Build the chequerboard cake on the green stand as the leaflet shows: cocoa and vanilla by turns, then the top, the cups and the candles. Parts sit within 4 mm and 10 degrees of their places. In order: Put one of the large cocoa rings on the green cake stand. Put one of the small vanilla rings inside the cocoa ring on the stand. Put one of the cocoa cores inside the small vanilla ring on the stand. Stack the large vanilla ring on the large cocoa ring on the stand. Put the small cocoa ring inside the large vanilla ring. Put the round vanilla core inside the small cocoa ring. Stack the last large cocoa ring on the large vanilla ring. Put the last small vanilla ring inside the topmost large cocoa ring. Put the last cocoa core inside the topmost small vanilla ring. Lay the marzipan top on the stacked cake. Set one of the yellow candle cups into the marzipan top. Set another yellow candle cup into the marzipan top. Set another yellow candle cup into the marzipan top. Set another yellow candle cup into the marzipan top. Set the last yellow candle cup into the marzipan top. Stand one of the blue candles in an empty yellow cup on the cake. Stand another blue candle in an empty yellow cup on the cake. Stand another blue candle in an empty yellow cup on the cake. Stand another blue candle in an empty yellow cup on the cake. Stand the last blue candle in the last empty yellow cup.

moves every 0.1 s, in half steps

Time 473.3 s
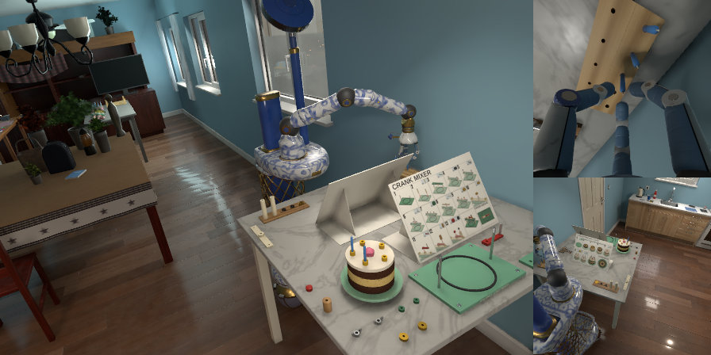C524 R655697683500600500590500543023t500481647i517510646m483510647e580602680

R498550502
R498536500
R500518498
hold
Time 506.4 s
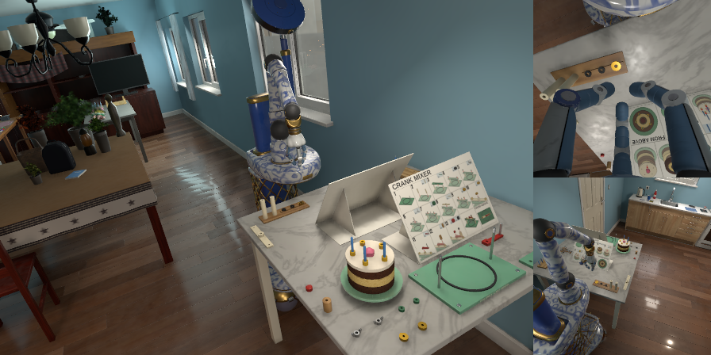C524 R514662641499600500593501462023t500481647i516510646m483510646e498552705

R608512526
R608512528
R606512532
R606512534
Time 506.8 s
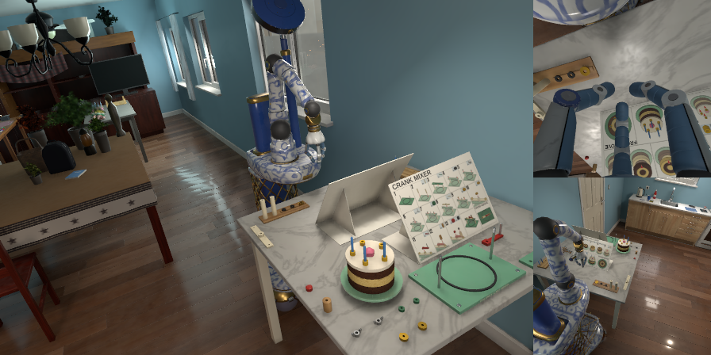C524 R537665648499600500593501462023t500481647i516510646m483510646e499552699

R606512536502502496500
R606512538
R606512538
R604512538e534516428
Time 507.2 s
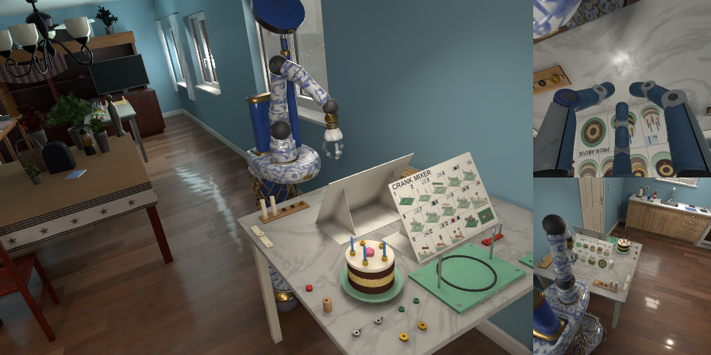C524 R559667656499600500592500461023t500481647i516510646m483510646e505553687

R604514538
R604516538
R606516540
R604516538500502498500
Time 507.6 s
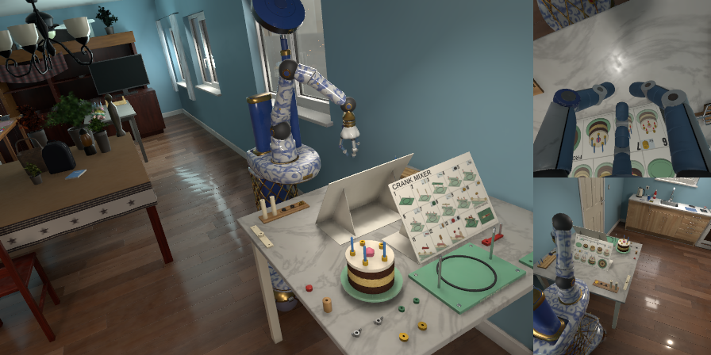C524 R581671665500600500592500462023t500481647i516510646m483510646e517559674

R604518538
R602520537
R602520537
R602522537
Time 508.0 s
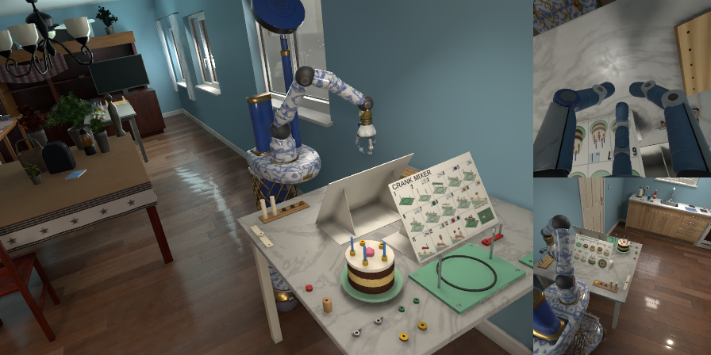C524 R603675674499600500592500461023t500481647i516510646m483510646e535568669

R602522537
R604524536500500498500
R602526535
R600528535500502498500
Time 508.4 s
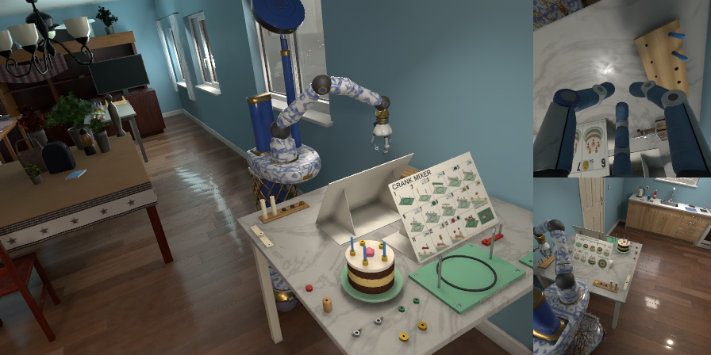C524 R625680683499600500592501461023t500481647i516510646m483510646e553582671

R598530535
R594534533
R582538528
R559538519
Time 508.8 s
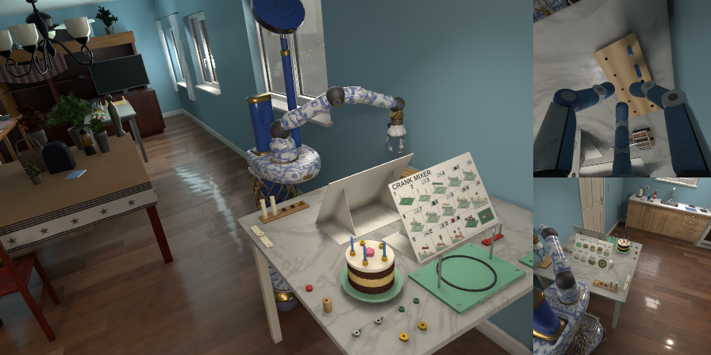C524 R645687691499600500592501460023t500481647i516510646m483510646e568600679

R537534510
R516520503
R504506500
hold
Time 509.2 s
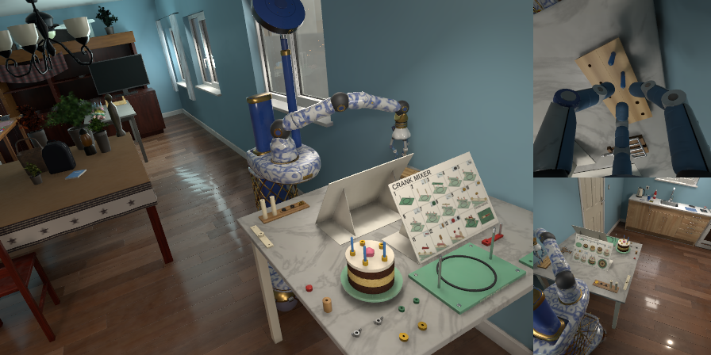C524 R650692692500600500592500460023t500481647i516510646m483510646e572607681

hold
R502518498
R502536498
R502550500e508530492
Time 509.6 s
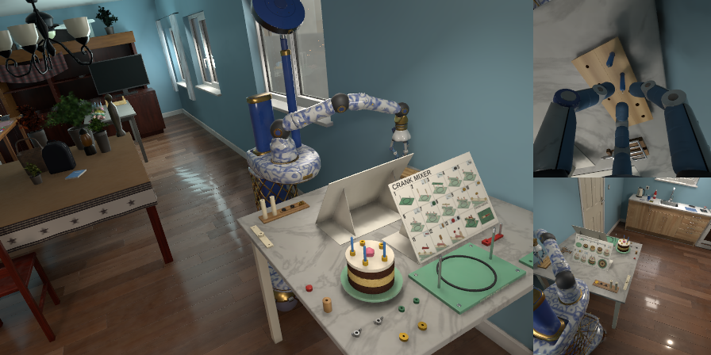C524 R650695692500600500592500460023t500481647i516510646m483510646e572609681

R502554500
R502538498
R500518500
hold
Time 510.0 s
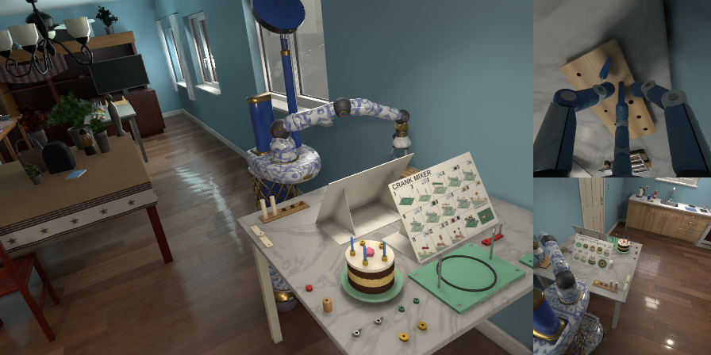C524 R650704692500600500592500460023t500481647i516510646m483510646e574614680

hold
hold
Rt500505500i496498500m504498500
hold
Rt500505500i496498500m504498500
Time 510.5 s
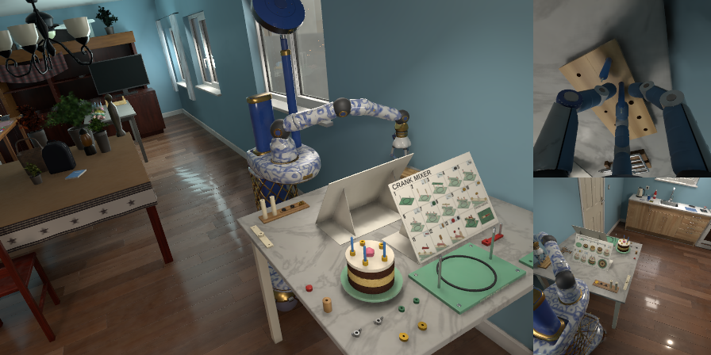C524 R650704692500600500592500460017t500484647i514508647m485508647e574614680

Rt500505500i496497500m504497500
Rt500505500i496497500m504497500
Rt500505500i496497500m504497500
Rt500505500i495497500m505498500
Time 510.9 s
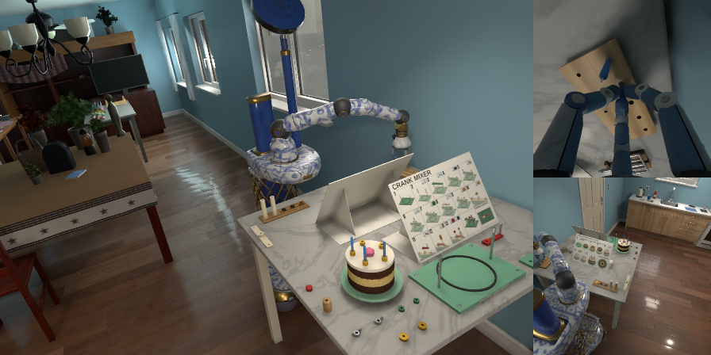C524 R650704692500600500592500460007t500490647i510506647m489506647e574614680

Rt500501500i497499500m503499500
Rt500503498i495498497m505498497
Rt500506496i491495494m509495494
Rt500509495i489494492m511493492
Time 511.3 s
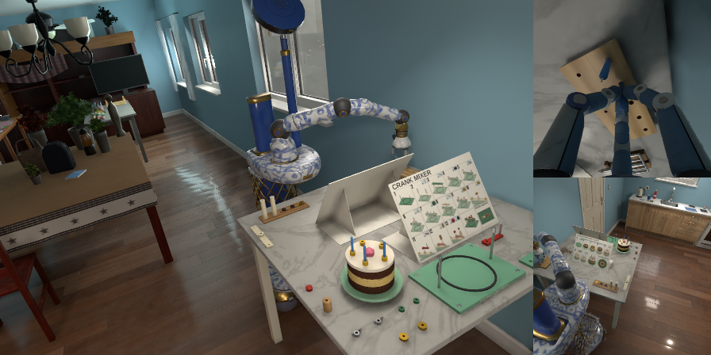C524 R650704692500600500592500460004t500491646i509505647m491505646e574614680

hold
R498490500i490494494m510494494
R498472500
R485460491
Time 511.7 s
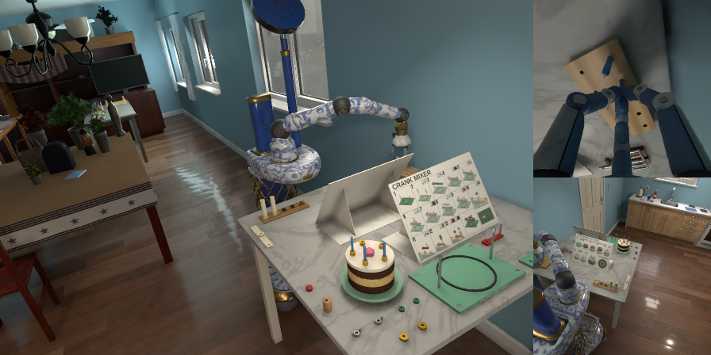C524 R650700692500600500592500460003t500491646i509505646m491505646e573612680

R463458474
R440460457
R423462446
R413466441
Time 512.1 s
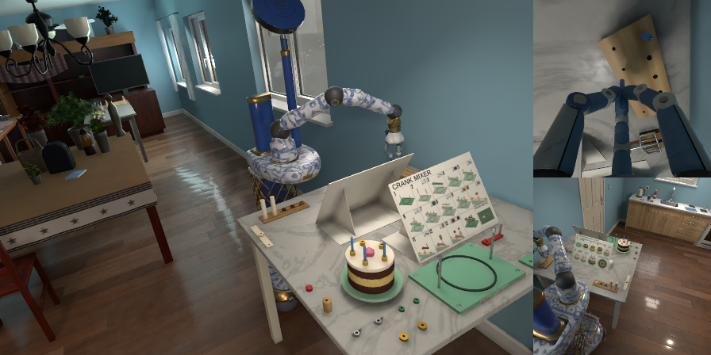C524 R636692682501600500592499460003t500491646i509505646m491505646e564597672

R409468439
R411472439
R410474437
R410474437e426452468
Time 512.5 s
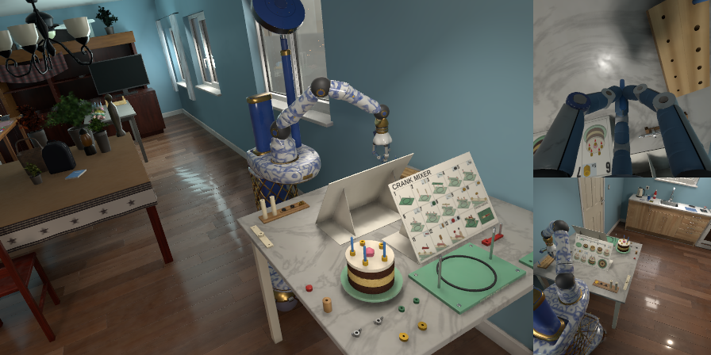C524 R617686668501600500592499460003t500491646i509505646m491505646e549581664

R408474437
R408476437
R408478437
R408480437
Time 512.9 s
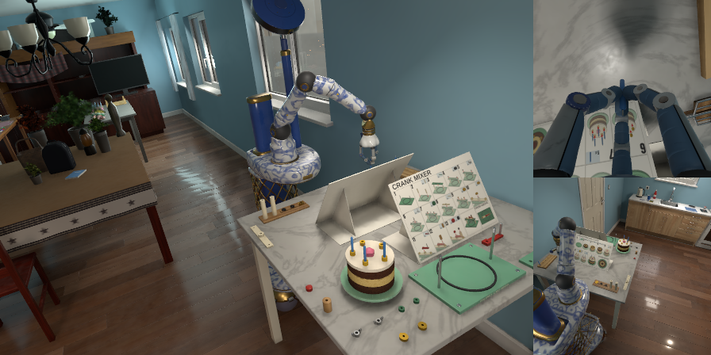C524 R597681654501600500592499460003t500491646i509505646m491505646e532572660

R408480437
R408482437
R408482437
R408484437
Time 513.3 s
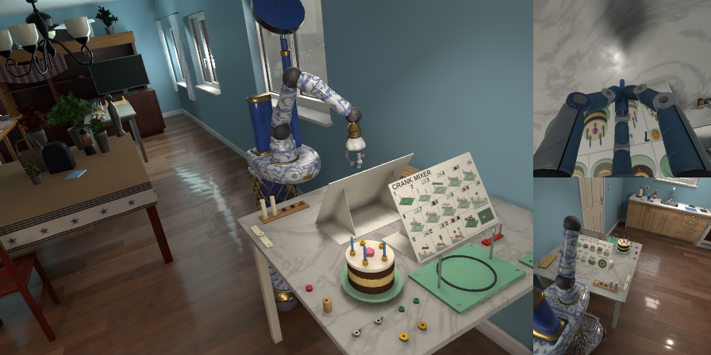C524 R578677640501600500592499460003t500491646i509505646m491505646e517565660

R407486437e440482499
R408488437
R408488437
R408488437
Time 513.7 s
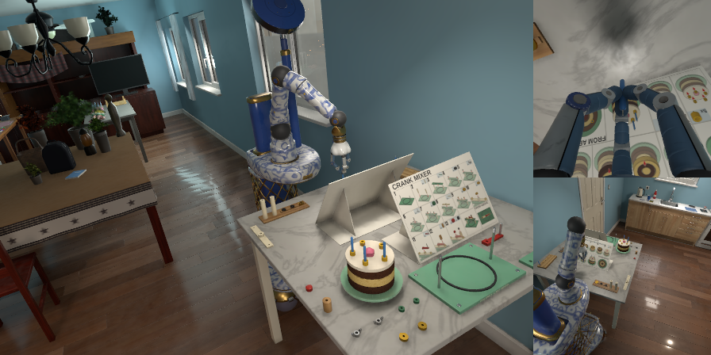C524 R558674626501600501592500460003t500491646i509505646m491505646e505562661

R408490437
R408490437
R408490437
R407490437
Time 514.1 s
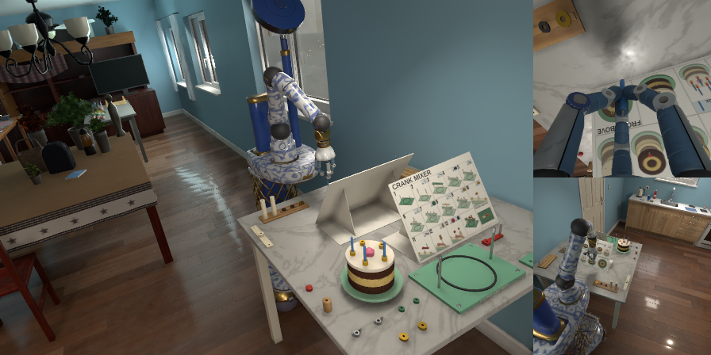C524 R538672612501600501592500460003t500491646i509505646m491505646e496561661

R407490437
R408490437
R408492437e457514484
R408492437
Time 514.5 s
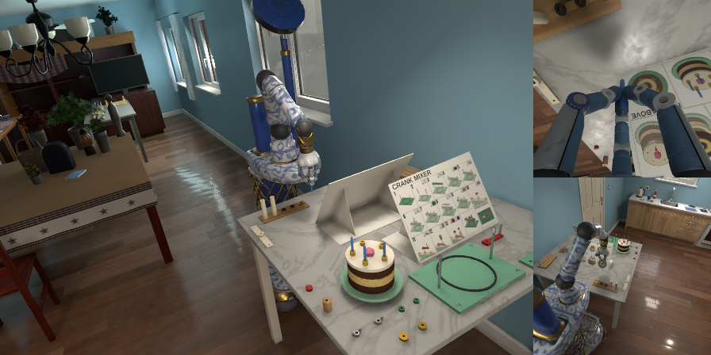C524 R518670597501600501592500460003t500491646i509505646m491505646e487563658

R406492435
R408492437
R408492437
R408492437
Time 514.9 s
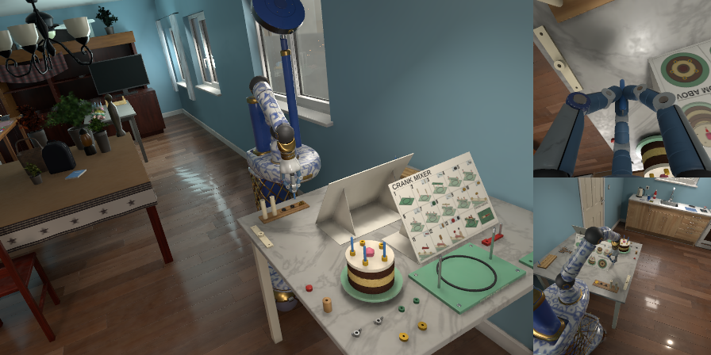C524 R499668583501600501592500460003t500491646i509505646m491505646e479568653

R408492435
R412492437
R417492442
R429494452
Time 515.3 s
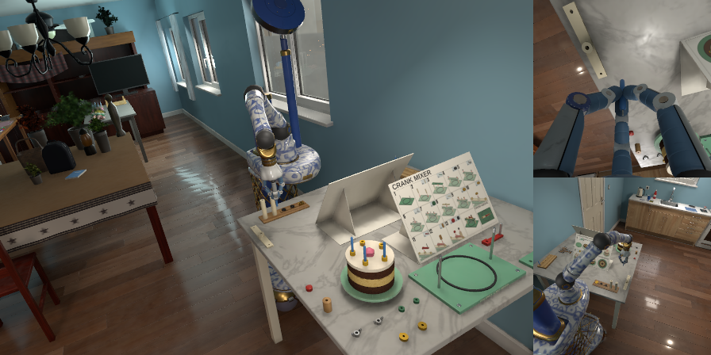C524 R480667569501600501592500460003t500491646i509505646m491505646e472575646

R448496465
R469498478
R487498491
hold
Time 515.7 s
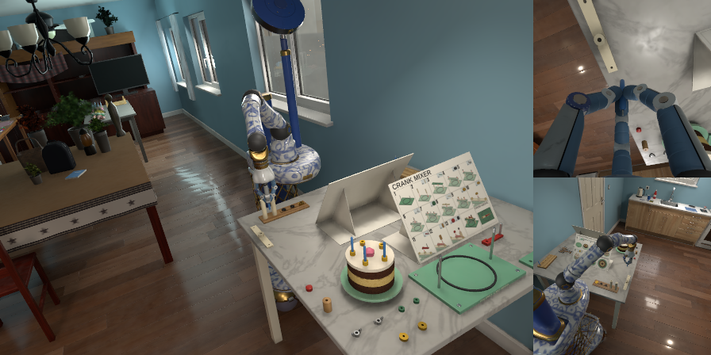C524 R474666565500600501592500460003t500491646i509505646m491505646e469580642

hold
hold
B499497500
B497492500
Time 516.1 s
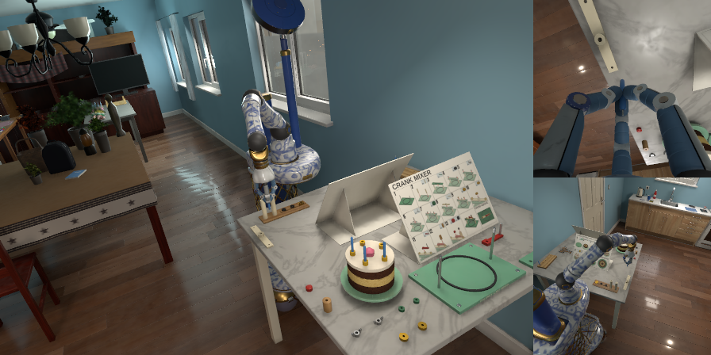C524 R474666565500600501592500460003t500491646i509505646m491505646e469579643

B495486500
B492480500
B490474501
B489469501
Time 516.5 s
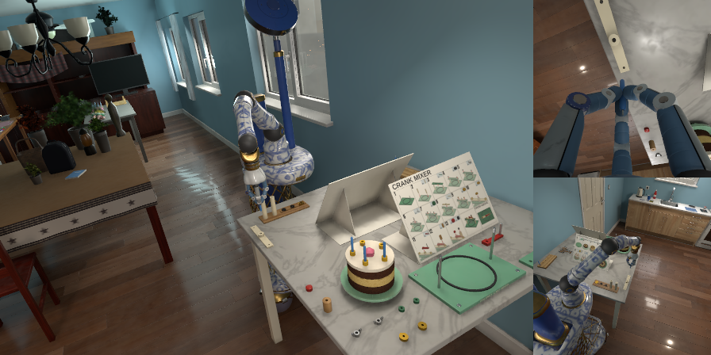C524 R464666564500600501592500460003t500491646i509505646m491505646e460579642

B487465500
B486462500
B485460500
B484457500
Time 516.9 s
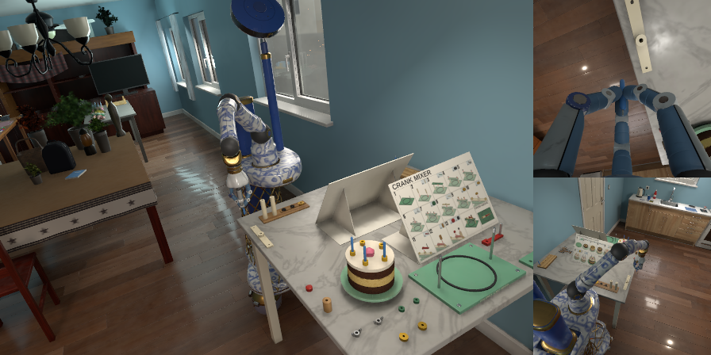C524 R446666562500600501592500460003t500491646i509505646m491505646e443579640

B483455501
B483455501
B484456500
B485458500
